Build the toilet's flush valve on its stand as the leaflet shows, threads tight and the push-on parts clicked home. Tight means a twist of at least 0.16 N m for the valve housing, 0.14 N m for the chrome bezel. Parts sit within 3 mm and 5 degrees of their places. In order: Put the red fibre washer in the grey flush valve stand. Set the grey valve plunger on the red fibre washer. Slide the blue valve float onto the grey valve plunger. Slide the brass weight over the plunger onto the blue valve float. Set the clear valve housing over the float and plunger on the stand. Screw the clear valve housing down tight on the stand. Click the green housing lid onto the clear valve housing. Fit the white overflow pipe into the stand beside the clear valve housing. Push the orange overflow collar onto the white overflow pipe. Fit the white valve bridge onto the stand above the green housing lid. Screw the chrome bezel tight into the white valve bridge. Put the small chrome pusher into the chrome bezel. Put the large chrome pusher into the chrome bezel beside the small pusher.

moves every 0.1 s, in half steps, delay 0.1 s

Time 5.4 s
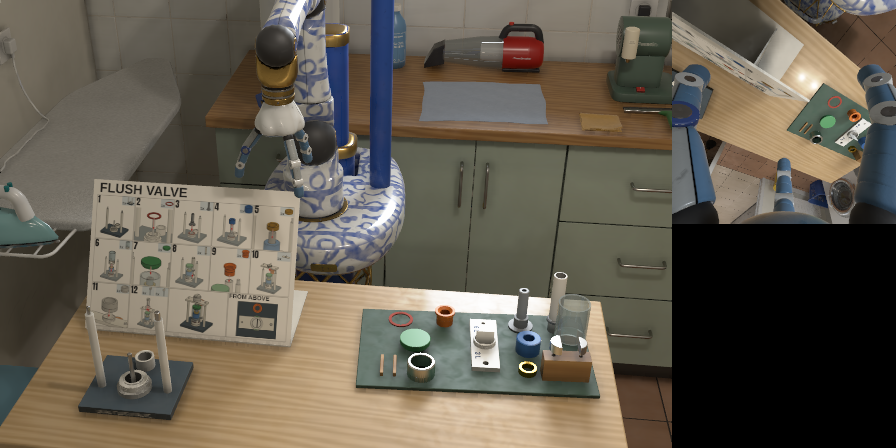C531 R474702632500600501600500493142t500418647i571541647m429541647e484639712

hold
R500494500
R500480500e500482500
R500464500e500464500
R500454500e500456500
R500452500e500458500
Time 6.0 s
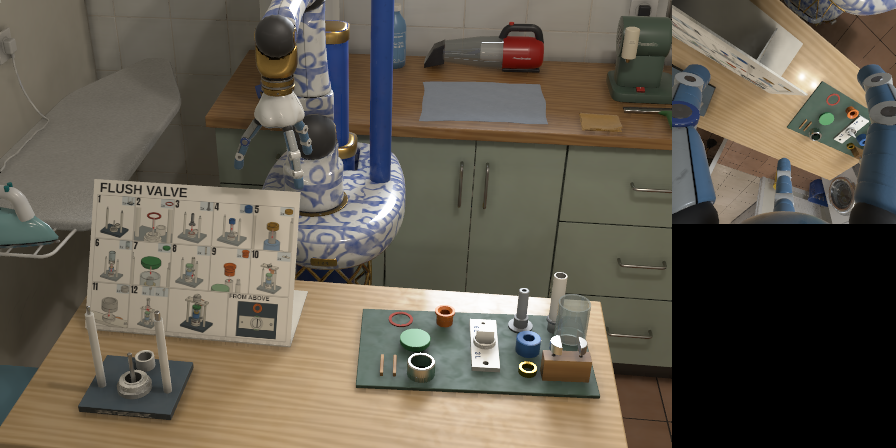C531 R474696632500600501600500493142t500418647i571541647m429541647e484635712

R500456500e500458500
R500470500e500458500
R500486500e500474500
hold
hold
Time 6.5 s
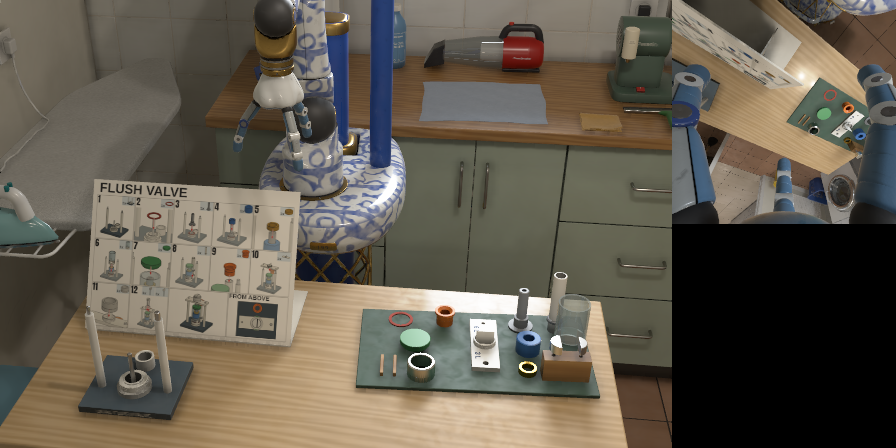C531 R474688632500600501600500493142t500418647i571541647m429541647e484625712

hold
hold
hold
B506502497
B517505492
B527508487
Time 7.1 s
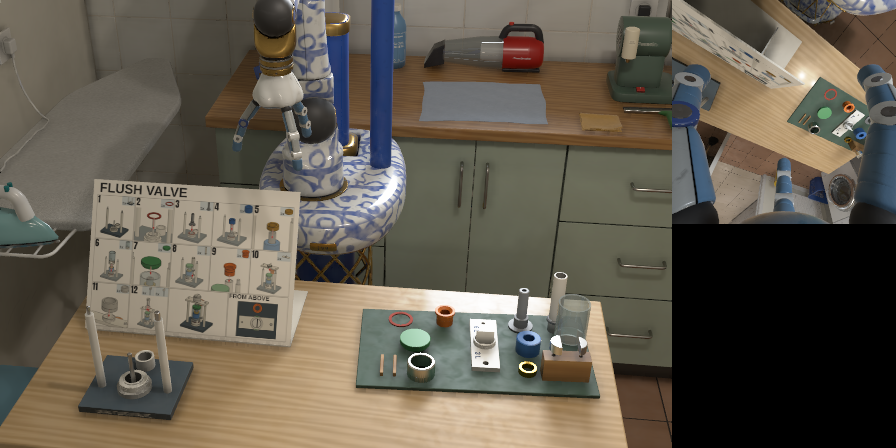C531 R474687631500600501600500492142t500418647i571541647m429541647e484625711

B531509484
B531509485
B526508488
B516505492
hold
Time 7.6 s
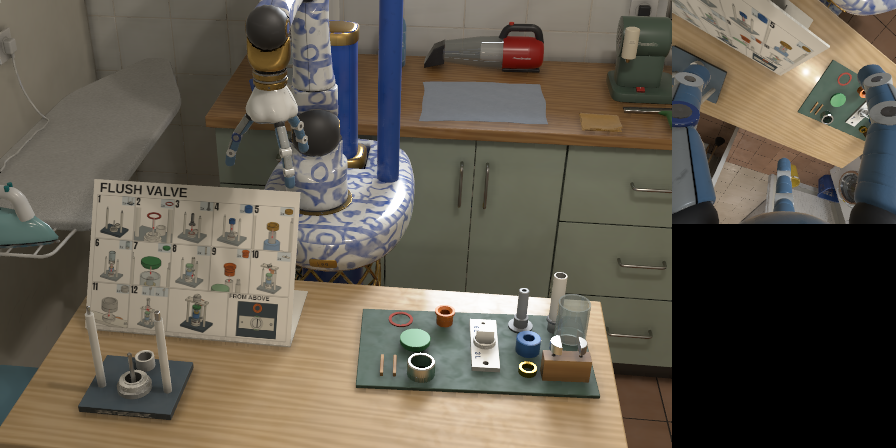C531 R472688615500600501599500487142t500418647i571541647m429541647e486625696

hold
hold
hold
hold
hold
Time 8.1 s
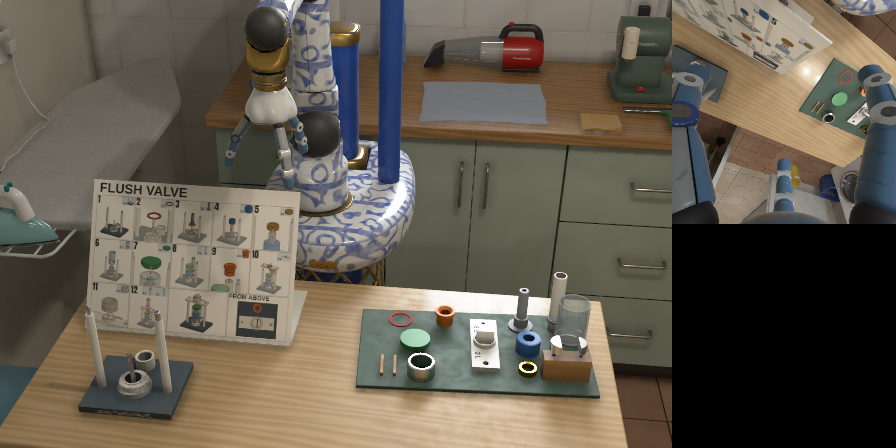C531 R472688615500600501599500487142t500418647i571541647m429541647e486625694

hold
hold
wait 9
R514510499500496500500t500501500i499499500m501499500
R531524500500494500500t500507502i491495503m509495503
R549540501500490500500t500502500i499499500m501499500
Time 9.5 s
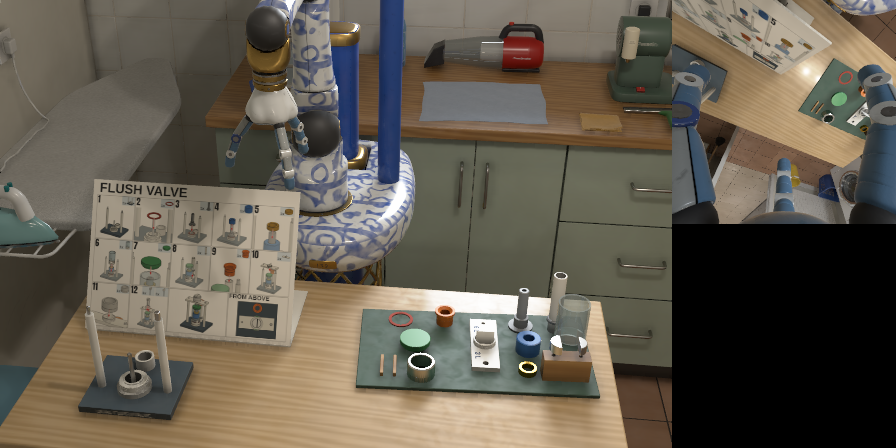C531 R473689615500600501599500488142t500418647i570541647m430541647e486625695

R565552500500484500500t500506499i496498499m504498499
R573558501500482498500t500509499i493496498m507496498
R577560500500482498500t500510499i492495499m508495499
R577562500498482498500t500509500i491495500m509495500
R577562500498482498500t500507500i491495500m509495500
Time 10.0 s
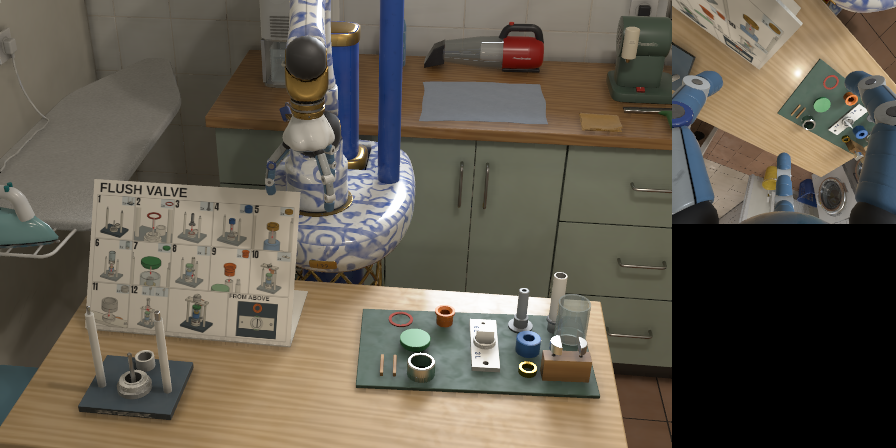C531 R490703615500600501600500502122t500431647i560534647m440534647e487625694

R578562502500482498500t500505500i490494500m510494500
R577562500500484498500t500505500i490494500m510494500
R577562500500484500500t500506500i491495500m509495500
R578562502498482498500t500508500i495497500m505497500
R573566501498482498500t500508500i493496500m507496500
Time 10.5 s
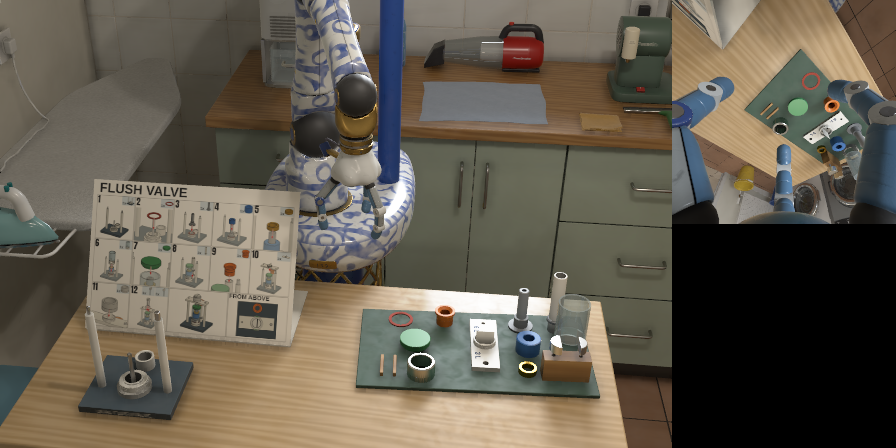C531 R511720616499600501598501518095t500440647i546526647m454526647e491625687

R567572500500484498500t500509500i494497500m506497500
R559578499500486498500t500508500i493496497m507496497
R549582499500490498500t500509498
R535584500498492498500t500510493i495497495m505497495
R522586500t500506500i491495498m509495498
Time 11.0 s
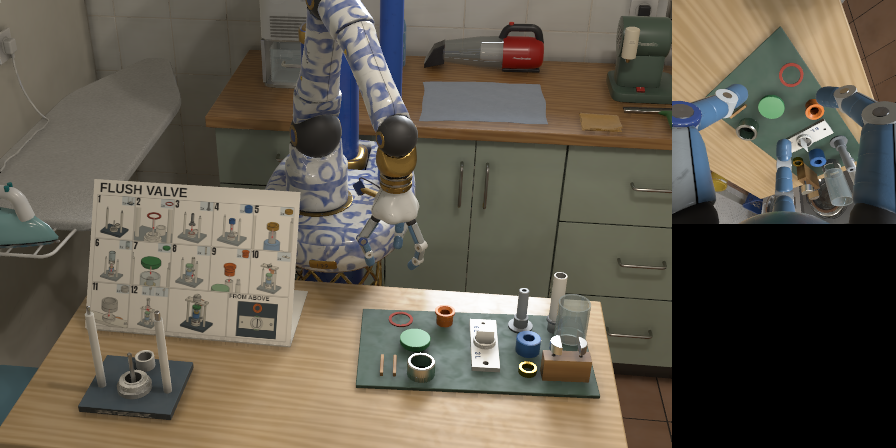C531 R528740616500600501595500531071t500454646i536521645m463521645e499629673

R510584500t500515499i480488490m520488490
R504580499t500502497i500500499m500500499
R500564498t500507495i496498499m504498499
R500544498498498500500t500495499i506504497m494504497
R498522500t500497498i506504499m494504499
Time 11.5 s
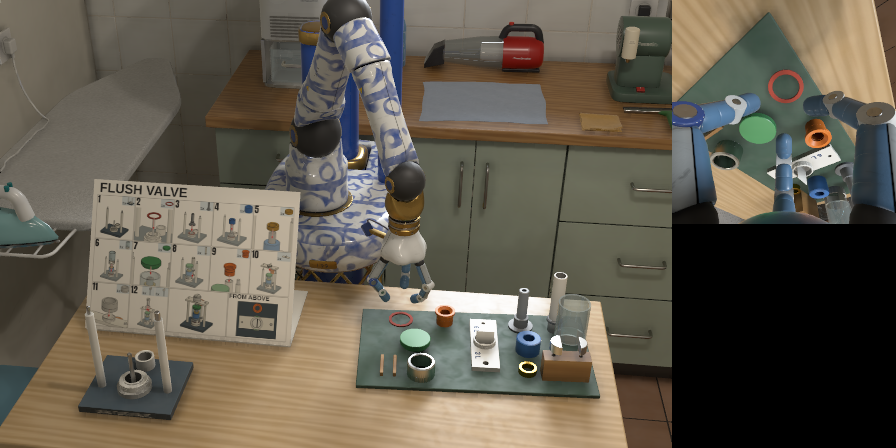C531 R531761616500600501594500533048t500466641i526515640m473515640e506635660

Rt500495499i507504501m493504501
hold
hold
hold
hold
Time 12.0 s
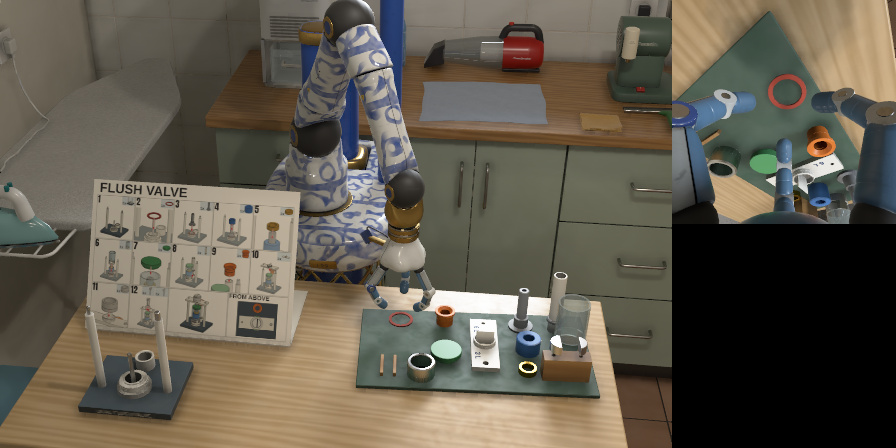C531 R531764616500600500594500534059t500462639i532519640m468519640e507636658

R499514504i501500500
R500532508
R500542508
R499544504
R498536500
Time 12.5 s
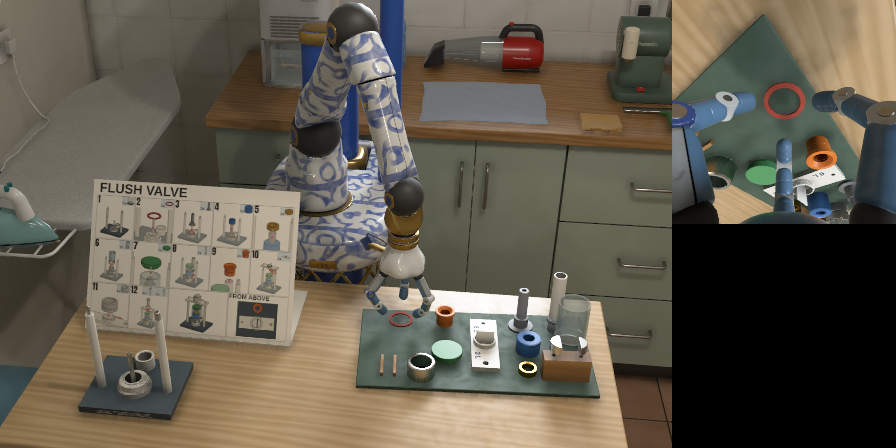C531 R531770617500600500594500534060t500462640i533519640m468519640e509639655

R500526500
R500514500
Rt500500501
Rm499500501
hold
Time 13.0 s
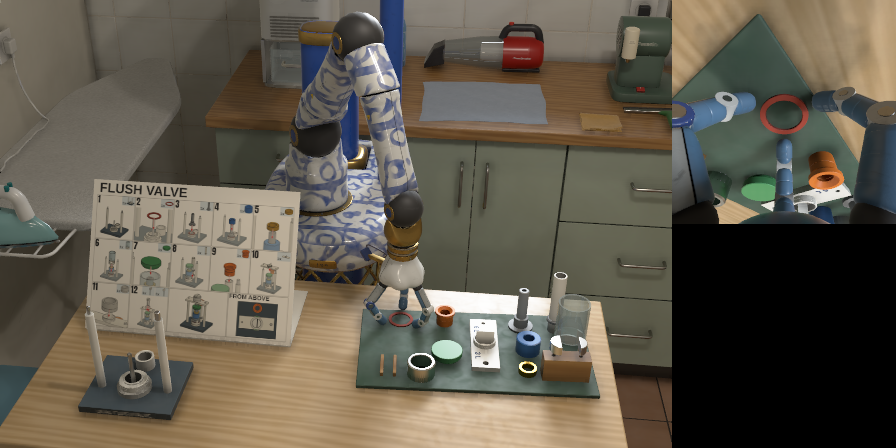C531 R531775617500600499594500534060t500462639i533519640m468519639e511642651

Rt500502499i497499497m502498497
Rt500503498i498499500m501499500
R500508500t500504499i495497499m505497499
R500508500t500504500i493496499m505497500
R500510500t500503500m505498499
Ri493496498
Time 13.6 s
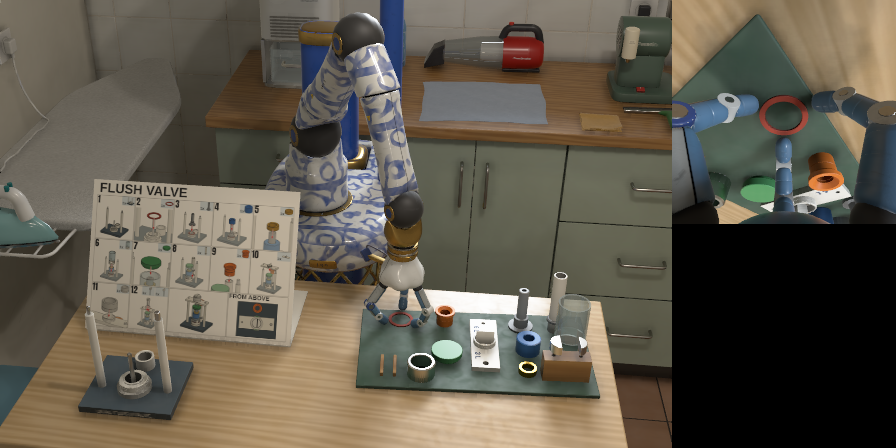C531 R531776617500600500594500534055t500465637i533519639m471516638e511642651

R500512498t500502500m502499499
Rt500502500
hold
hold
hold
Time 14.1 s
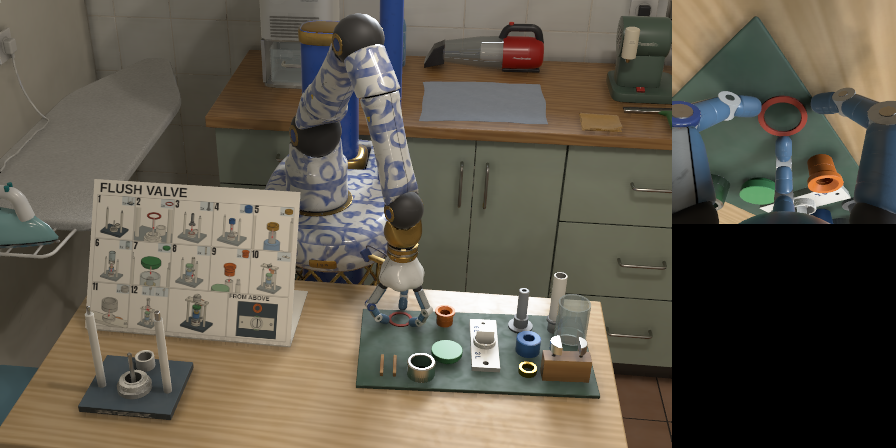C531 R531776618500600500594500535050t500468636i532518638m474515636e511642651

R500508498
R500504498
R499488496
R499466496e493480526
R500434498t500501499i495497497m501500498e482466546
R500412502e470458558
R500402502t500498498i503502498m497502498e467460563
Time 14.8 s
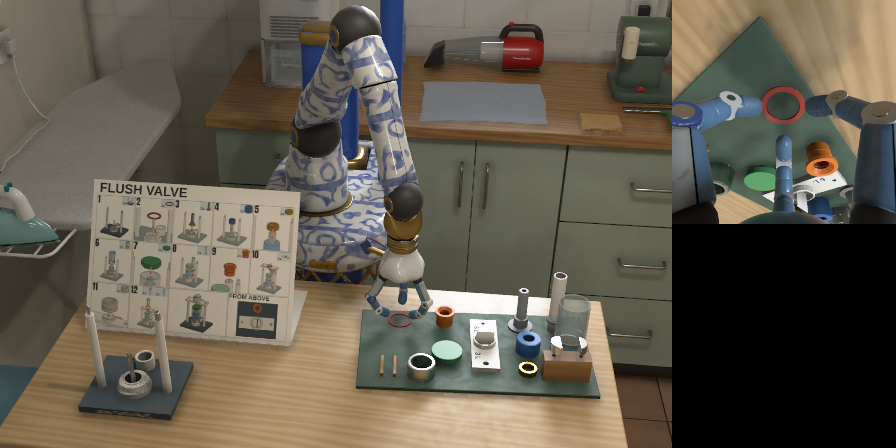C531 R531769617500600500594500534045t500469636i526515637m474515636e509638656

R496400499502502500500t500502497i501501497m501499498e467466561
R484402493502504500500i500500497m506496498
R480422492502504500500t500503499i498499499m502499499
R489462494t500502499i495497499m505497499
Rt500506500i496498500m505497500
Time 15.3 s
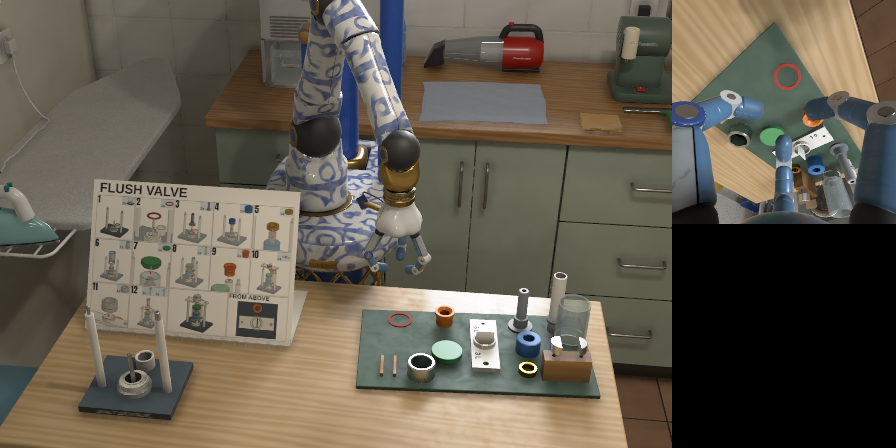C531 R529744616501600500595500532041t500471633i526515633m477513633e500629672

R500500500t500506500i495498500
Ri496498500m505498500
Rt500503500i496497500m505497500
Rt500503500i496497500m505497500
Rt500504500i496497500m505497500
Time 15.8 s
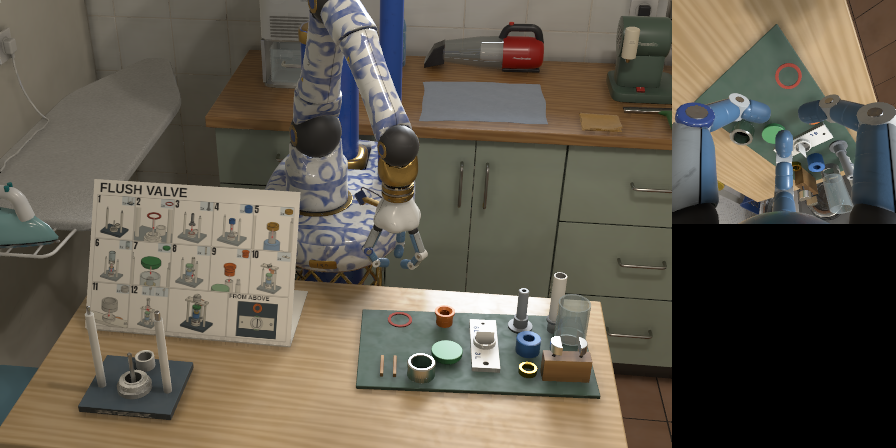C531 R528743616500600500595500532027t500478633i520511633m484509633e499629672

Rt500504500i496498500m505497500
Rt500504500i496498500m505497500
Rt500504500i496498500m505497500
Rt500505500i496498500m505497500
Rt500505500i496498500m505497500
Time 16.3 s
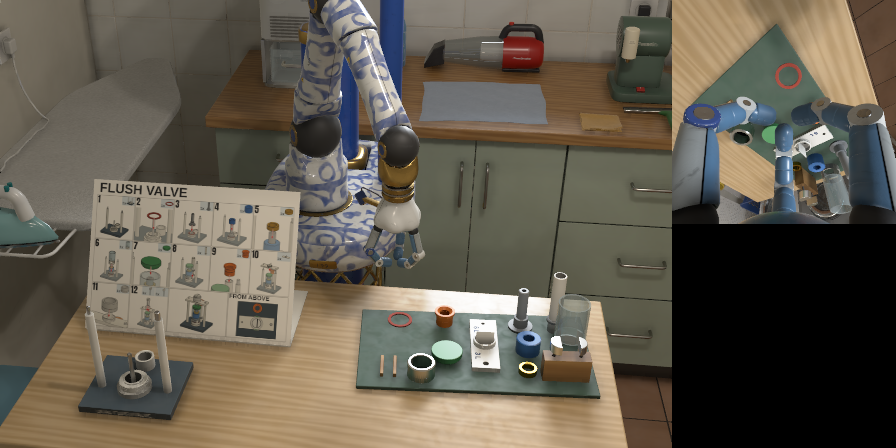C531 R528743616500600500595500532014t500483633i514508633m490505633e499629672

Rt500505500i496498500m504498499
Rt500505500i496497500
R502502500500498500500t500498500i502501500m493504500
R507506503500494500500t500491500i507504500m488507500
R509514506500488500500t500499499i501501499m496502499
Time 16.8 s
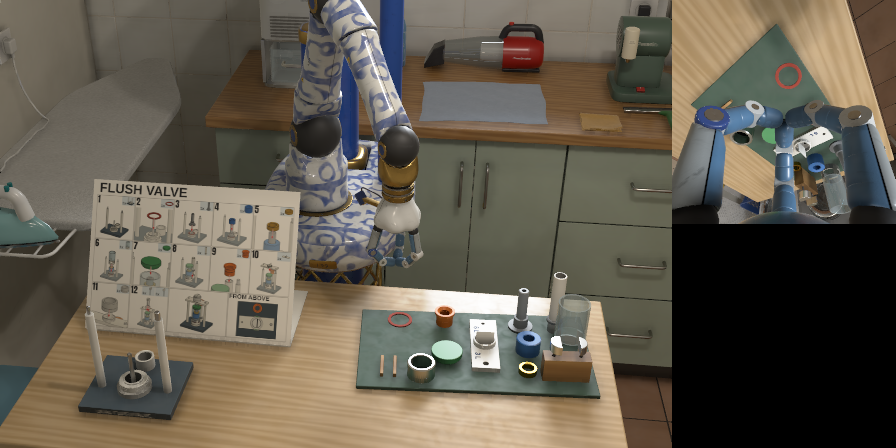C531 R528743616500600500595500533003t500490633i510505633m494504633e499629672

R509530506500488500500t500497500i503502500m495503500
R507546503500490500500t500493500i506504500m493504500
R504566501t500486500i512507500m487507500
R500580500t500484501i515509502m485509502
R500584500498500500500t500485506i514508507m485508507
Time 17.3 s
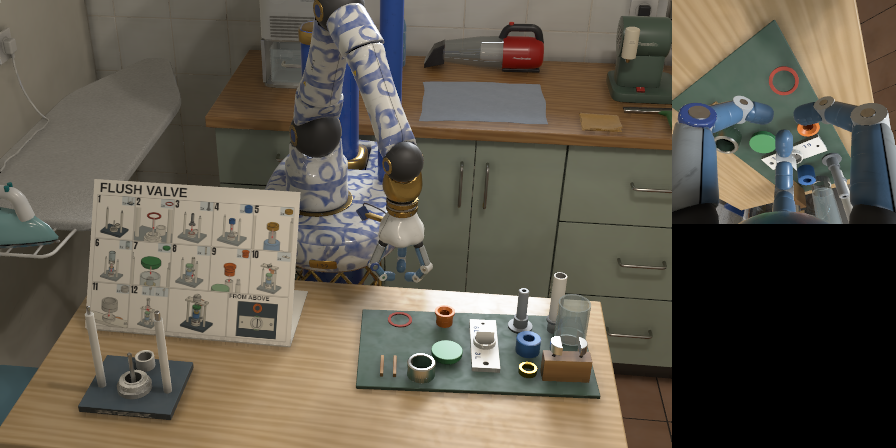C531 R530753617500600501591500541027t500478633i518511633m482511633e503632666

R498578500
R500562500i505503504m495503504
R500544500
R500522500
hold
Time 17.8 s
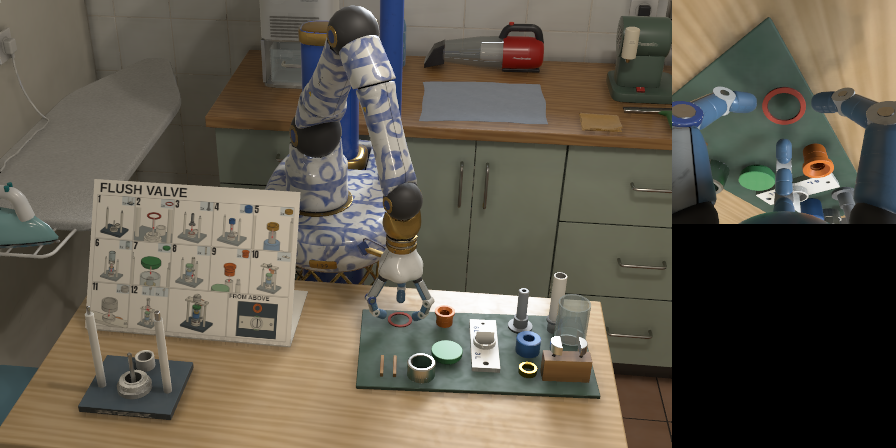C531 R531772617500600500591500541059t500463639i532519639m467519639e509640653

hold
Rt500499500
R500500500
R500506500
R500514500
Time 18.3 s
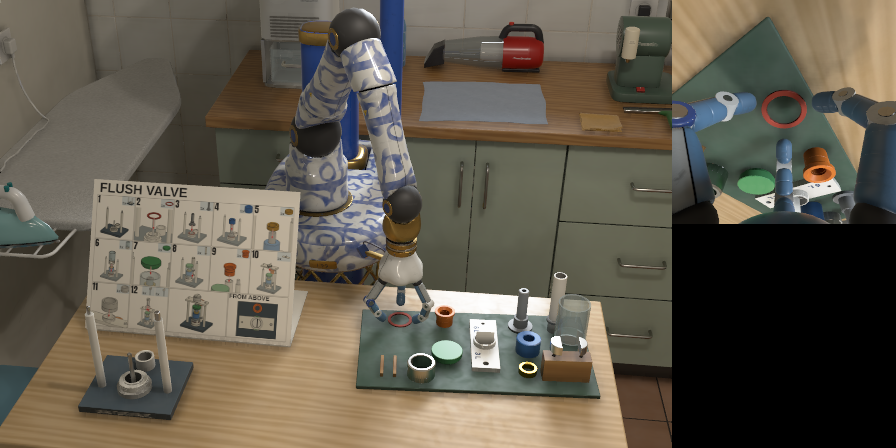C531 R531773617500600500591500541060t500462639i533519639m467519639e509640653

R500516500
R500512500
R500506500
Rt500500501
hold
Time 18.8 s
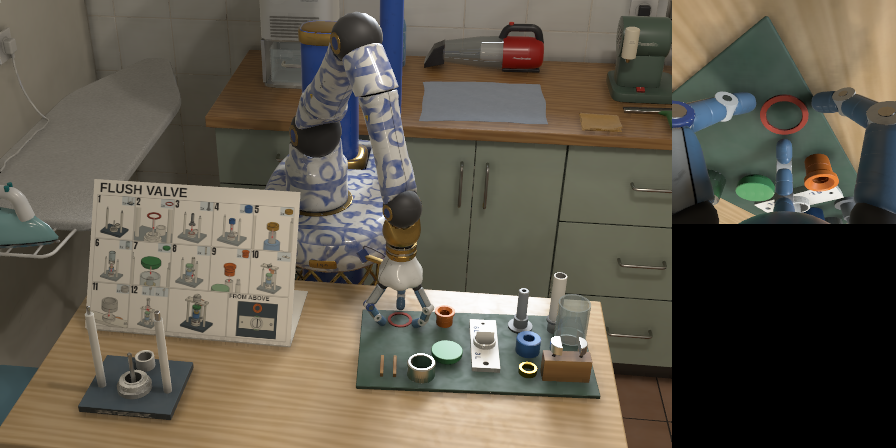C531 R531775617500600500591500541060t500462639i533519639m467519639e510642651

hold
R500506500t500502499i498499498m502499498
Rt500503499i497498499m503498499
R500508500t500505498i494496498m506496498
Rt500505499
R500508500
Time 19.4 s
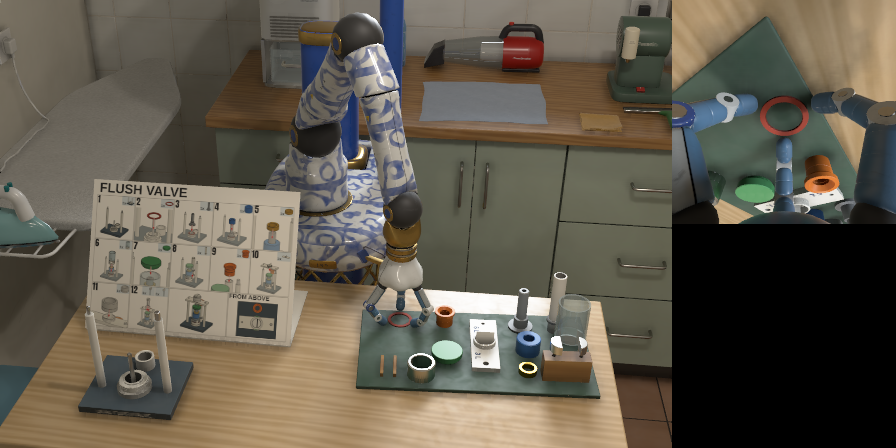C531 R531776617500600500591501541054t500465637i532518638m471517637e511642651

R500508498m502499499
R500508498
hold
R502508498
hold
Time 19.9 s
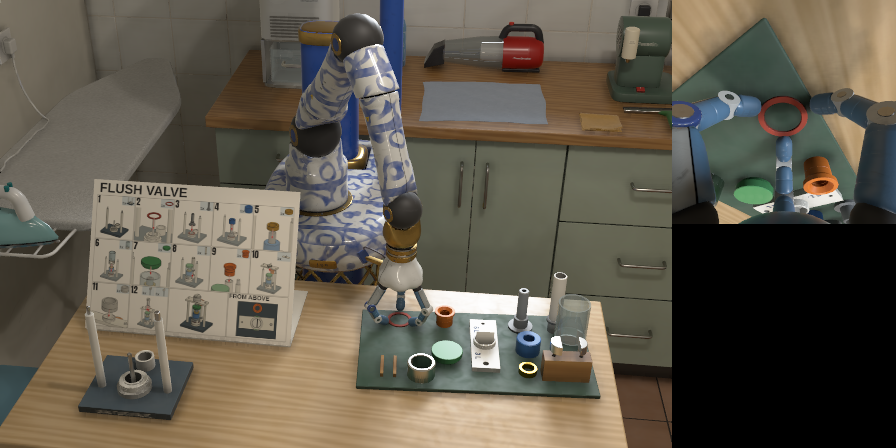C531 R531776617500600500591500541050t500468636i531518638m474515636e510642650

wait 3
R500504498
R500488498
R500466498t500502499i494497497m501499499
R500434498m501499498
R500412500t500501498m501499498
R500404500t500498498i503502498m497502498
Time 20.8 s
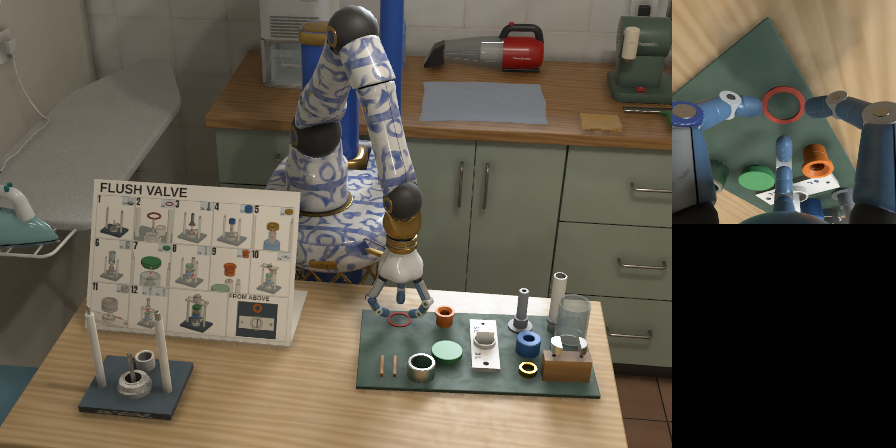C531 R531769617500600500591500541044t500469636i526515635m475514635e507638655

R496402499t500502497i498499497m501500498
R487406496502504500500t500503498i494496498m506497499
R487444496i495497499m505497499
R495482497t500503500i496497500m505497500
Rt500506500i496498500m505497500
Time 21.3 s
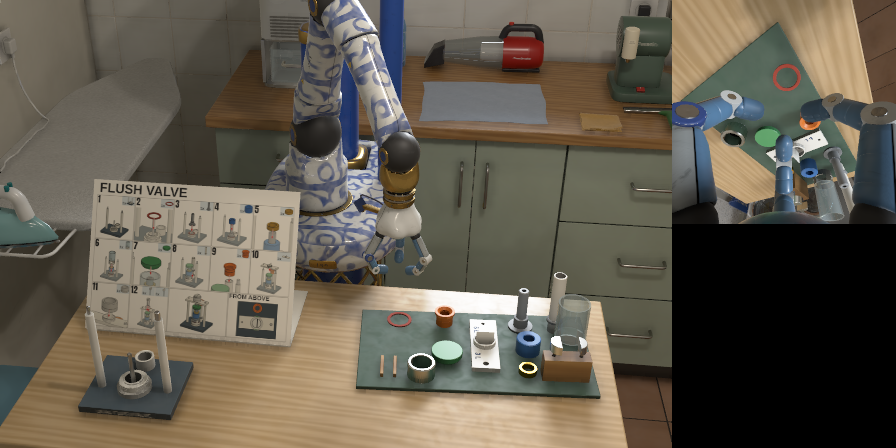C531 R529746617500600500592500539037t500471632i522512632m478513633e499630670

Ri496498500
R498500500t500504500i496498500m505497500
R500500500t500504500i496498500m505497500
Rt500504500i496498500m505497500
Rt500504500i496497500m505497500
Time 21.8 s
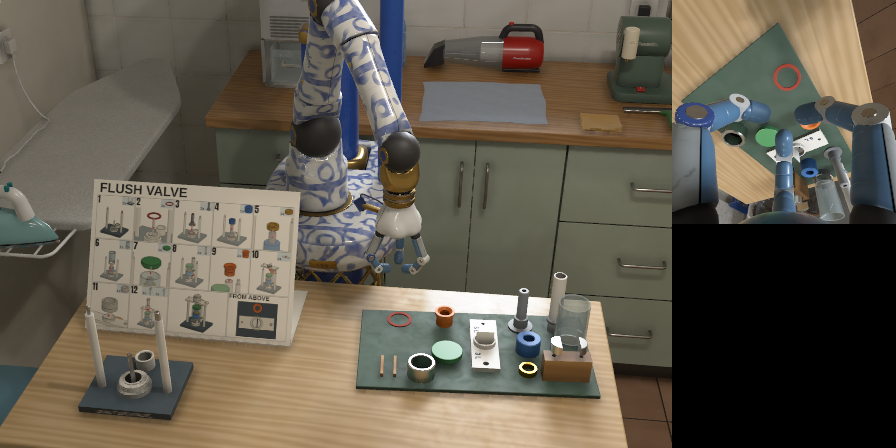C531 R529746616500600500592500539023t500478633i516510633m485509633e499630670

Rt500504500i496497500m505497500
Rt500504500i496497500m505497500
Rt500505500i495498500m505497500
Rt500505500i495498500m505497500
Rt500505500i495498500m505497499
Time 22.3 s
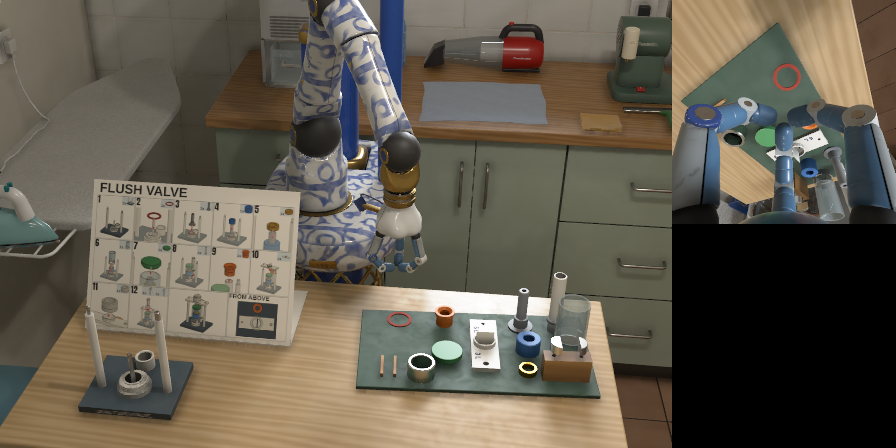C531 R529746616500600500592500539008t500485633i510506633m492505633e500630670

Rt500505500i495497500m503498499
R500502500t500496500i506503499m492505499
R502506502500502500500t500489500i512507499m487508499
R503510504500504500500t500497499i504502499m495503499
R503514504500506500500t500496500i505503500m495503500
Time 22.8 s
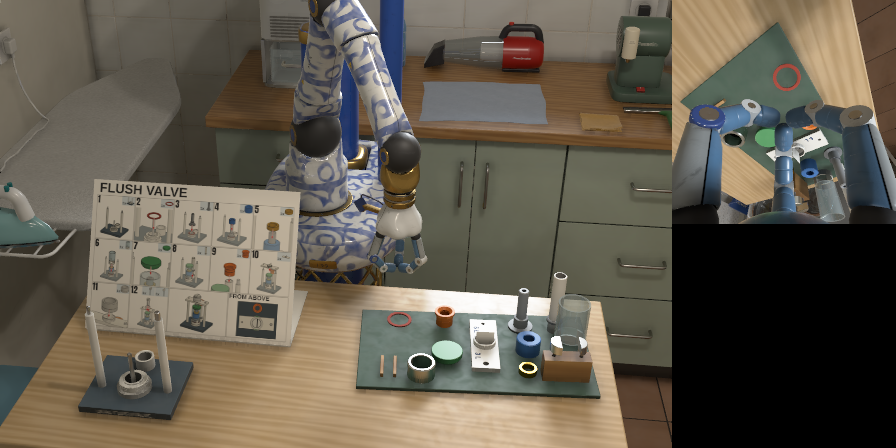C531 R529747616500600500592500539012t500485633i512507632m489506632e500630670

R502518502500506500500t500498500m497502500
R504522501500504500500t500491500i508505500m492505500
R502536502500504500500t500497500i503502500m496502500
R502554502t500493500i506504500m494504500
R500570500t500490501i509505501m491505501
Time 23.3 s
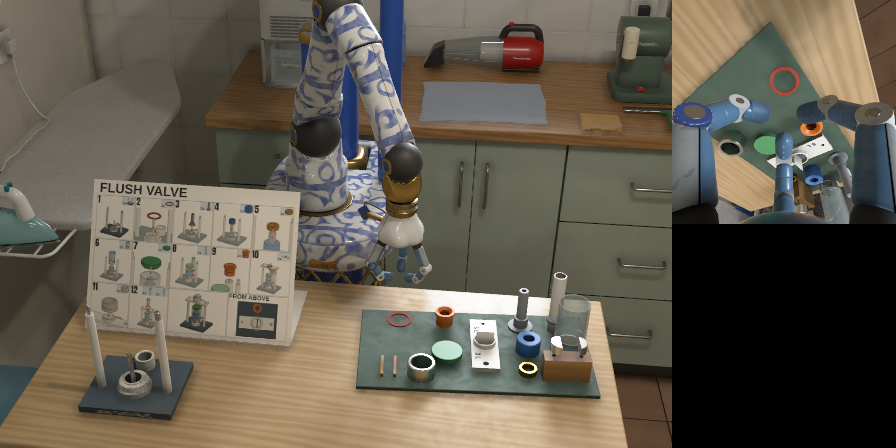C531 R530753617500600501594500534030t500477633i520511632m480511632e502632666

R500578500t500487505i513507507m487507507
R500570500t500490507m490506507
R500554500t500494505
R500532502498500500500
R498512502t500498501
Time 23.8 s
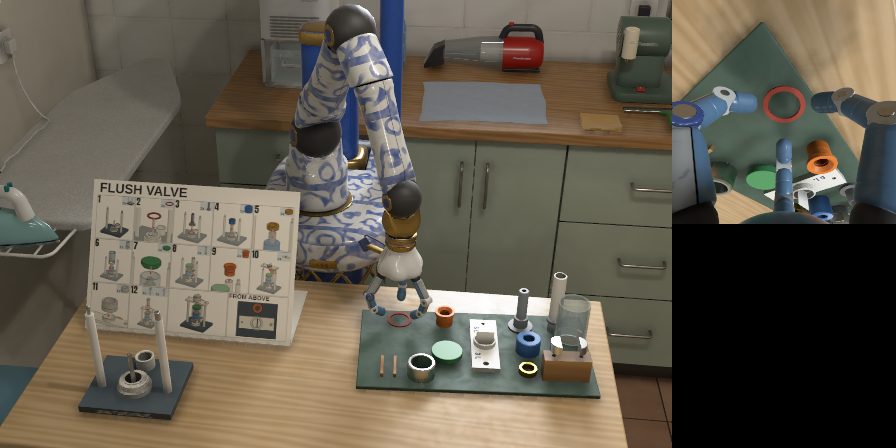C531 R530771617500600501594500534059t500463639i532518639m467519639e507639653

R498502500t500499500
Rt500500499
Rt500501499
R502502500
R502508500
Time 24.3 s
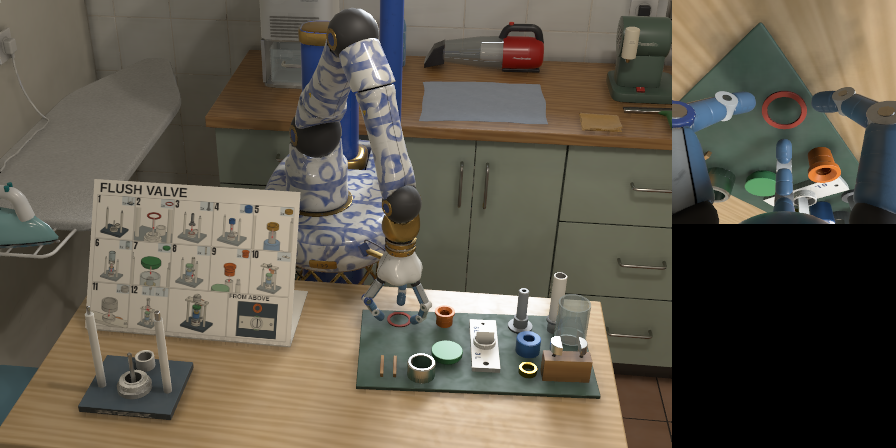C531 R530773617500600500594500534060t500462639i533519639m467519640e508640653

R502514498
R500514498
R500510500
hold
Rt500500501
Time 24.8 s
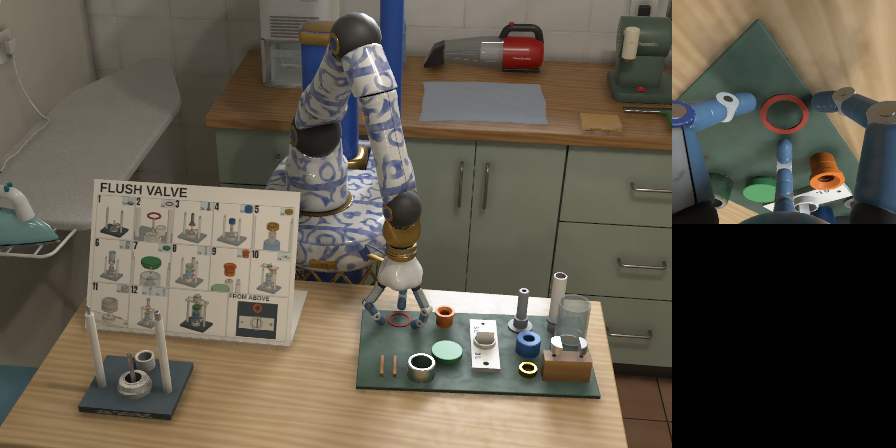C531 R530775617500600500594500534060t500462639i533519639m467519639e509642651

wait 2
R500504500t500502499i499500500m501499500
R500506500t500504499i495498499m505497499
R500508500t500505499i493497498m506496498
R500508502
R500510500i494496498
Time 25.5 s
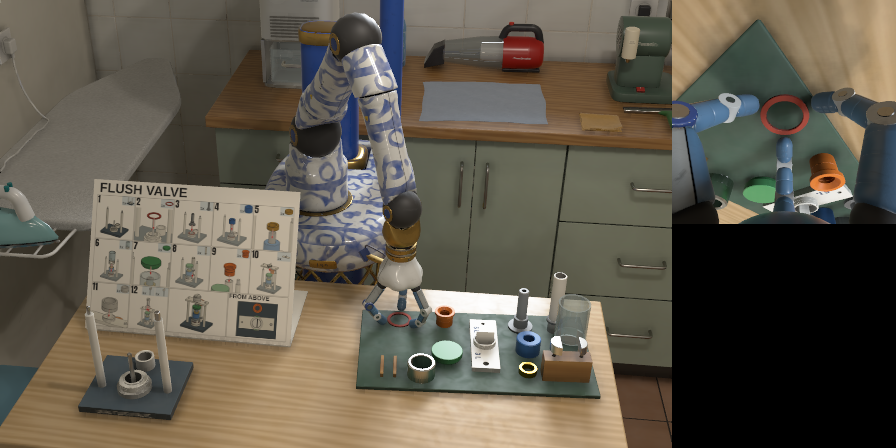C531 R530776617500600500594500534053t500466638i532519639m472517638e510642650

R502510500
R502510500
R502512500
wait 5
R502502500t500501501i495497499
R502494500t500499501i497498500m498501501
R502488500t500497501i500499500m495503501
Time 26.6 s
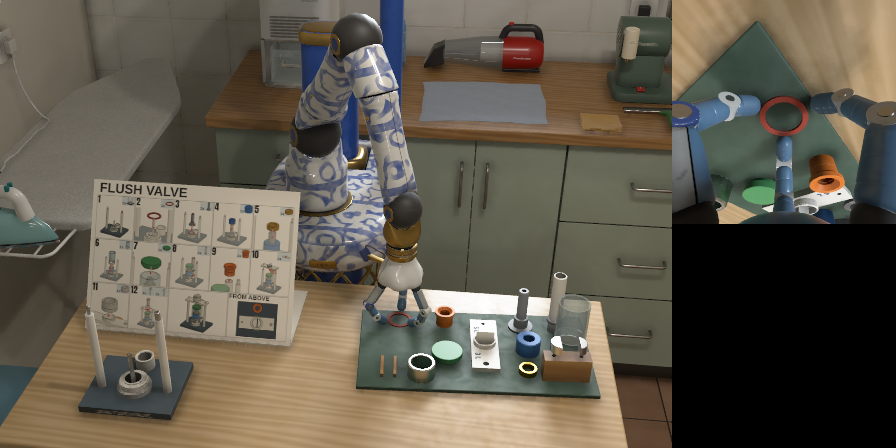C531 R530776617499600500594501534051t500467638i531518639m473516637e510642650

R500484498500502498500t500496501i501501500m495503501
R500488500500518498500i502501500
R500496500500536500500
R500500500500558500500
R500500500500574500500
